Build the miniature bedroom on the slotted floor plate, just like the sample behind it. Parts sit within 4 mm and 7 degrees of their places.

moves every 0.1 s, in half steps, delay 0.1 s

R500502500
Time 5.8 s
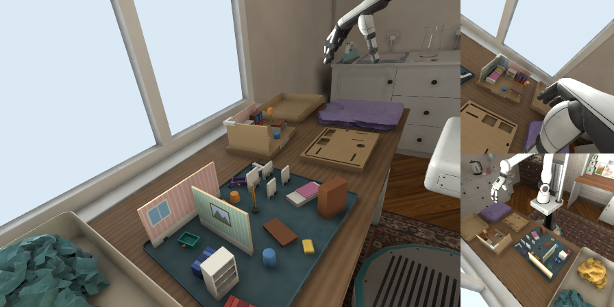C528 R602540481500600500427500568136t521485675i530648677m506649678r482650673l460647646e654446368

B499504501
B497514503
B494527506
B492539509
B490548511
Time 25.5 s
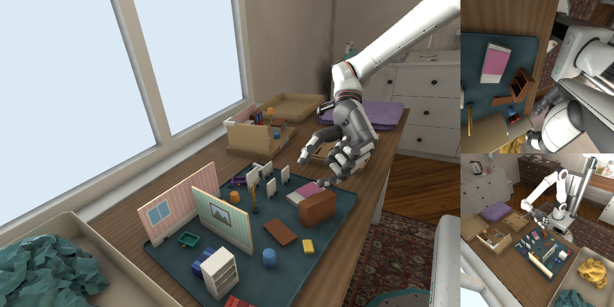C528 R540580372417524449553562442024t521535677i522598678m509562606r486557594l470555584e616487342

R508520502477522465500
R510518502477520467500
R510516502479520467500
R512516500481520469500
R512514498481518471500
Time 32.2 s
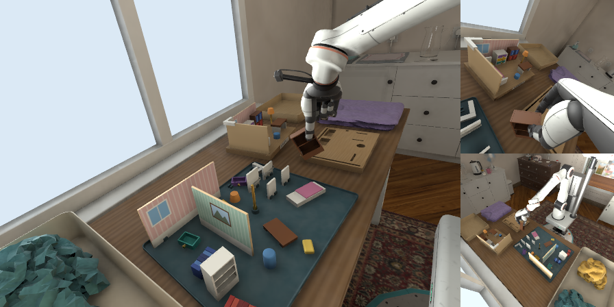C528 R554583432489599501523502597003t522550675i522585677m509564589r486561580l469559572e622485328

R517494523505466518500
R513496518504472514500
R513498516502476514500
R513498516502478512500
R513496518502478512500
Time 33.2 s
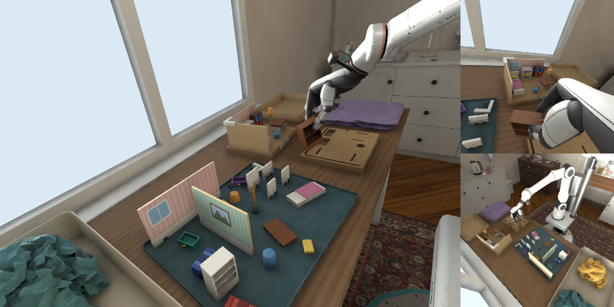C528 R559580441468594489472501596003t522550675i522585677m509564589r486561580l469559572e624485326

R515498523496470514500
R515498527494466514500
R521496535491458518500
R525494541489452520500
R527494543485452520500
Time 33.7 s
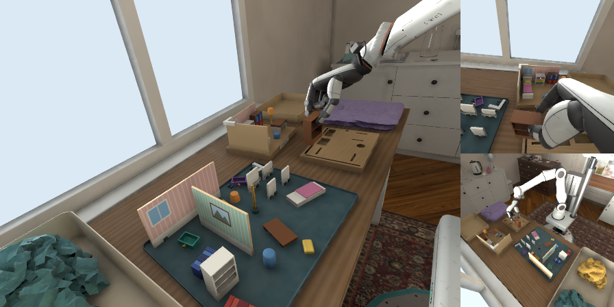C528 R563578448462588472441500581003t522550675i522585677m509564589r486561580l469559572e622487344

R531492545485456516500
R544486561490470510500
R558478576494486506500
R565474582496494502500
R565474580
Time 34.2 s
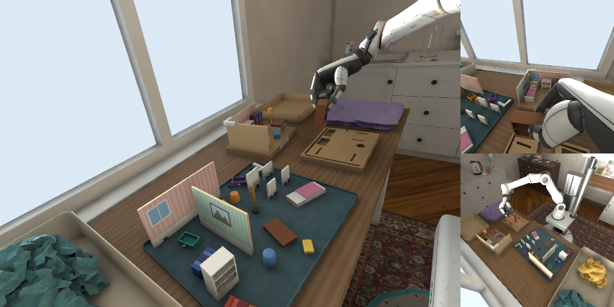C528 R575573465464581454421500561003t522550675i522585677m509564589r486561580l469559572e625500375

R562476576
R556476570
R546484560
R538496549
R535502545
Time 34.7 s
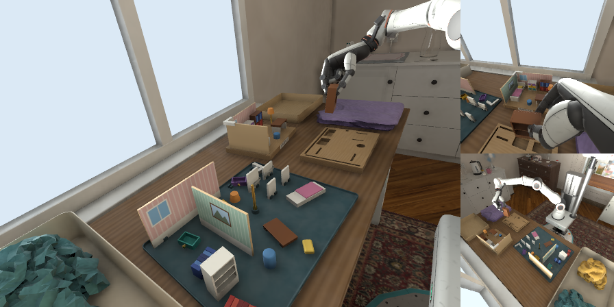C528 R590566485465581453420500560003t522550675i522585677m509564589r486561580l469559572e631517394

R531512541
R523550529
R513590516
R504604504
R500598498
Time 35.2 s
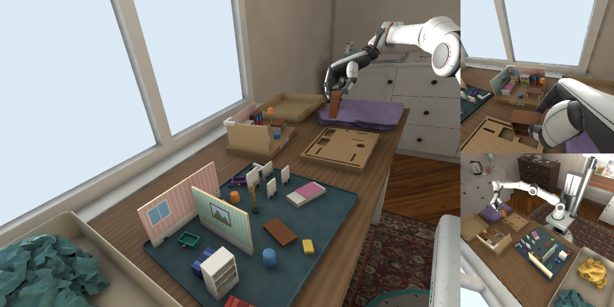C528 R596579493465581453420500560003t522550675i522585677m509564589r486561580l469559572e635534404

R500578496
R500554496
R502530498
hold
hold
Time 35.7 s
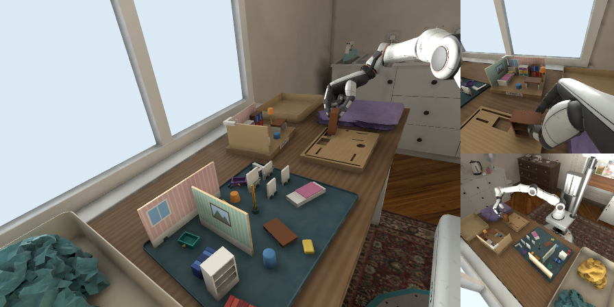C528 R596595493464581453420500561004t523550675i522585677m509564589r486561580l469559572e635536405

hold
R500498496
R498496496500502500500
R496496496500506498500
R492496496500510494500
R490496494502512494500
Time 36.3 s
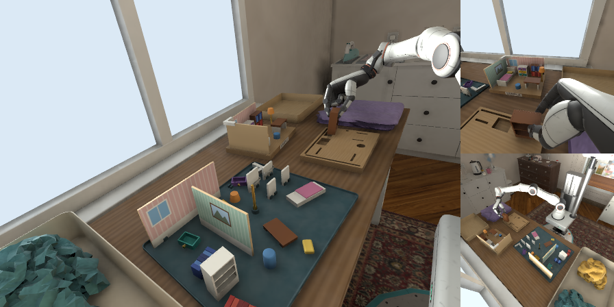C528 R596594493464581454422501562004t522550675i522585677m509564589r486561580l469559572e635534404

R490496494502512494500
R492496494500512494500
R492498494500512494500
hold
hold
